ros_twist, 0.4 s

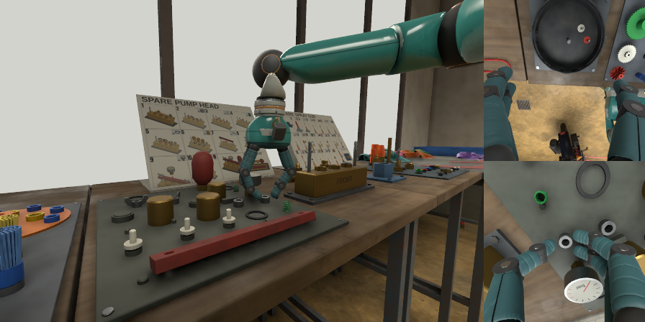R 473 -324 23, 1 3 -100, 42 91 3, 22, tips 0 -20 145, 12 19 146, -12 19 146. L 401 484 192, 0 0 -100, 0 -100 0, 126, tips 0 75 145, 12 -74 147, -12 -74 147. Base. Head -34 6. Camera 162 -52 125, 82 -56 -10, -57 -82 0

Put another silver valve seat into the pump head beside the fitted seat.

right_twist: {linear: {x: 0.000, y: 0.000, z: -0.008}, angular: {x: 0.00, y: 0.00, z: 0.00}}
right_gripper: {position: 0.016}
right_thumb: {thumb_x: 0.000, thumb_y: 0.010, thumb_z: -0.001}
right_index: {index_x: 0.000, index_y: -0.013, index_z: -0.001}
right_middle: {middle_x: 0.000, middle_y: -0.011, middle_z: -0.001}
left_twist: {linear: {x: 0.000, y: 0.000, z: 0.000}, angular: {x: 0.00, y: 0.00, z: 0.00}}
left_gripper: {position: 0.126}
left_thumb: {thumb_x: 0.000, thumb_y: 0.000, thumb_z: 0.000}
left_index: {index_x: 0.000, index_y: 0.000, index_z: 0.000}
left_middle: {middle_x: 0.000, middle_y: 0.000, middle_z: 0.000}
cmd_vel: {linear: {x: 0.000, y: 0.000}, angular: {z: 0.000}}
head: {pan: 0.00, tilt: 0.00}
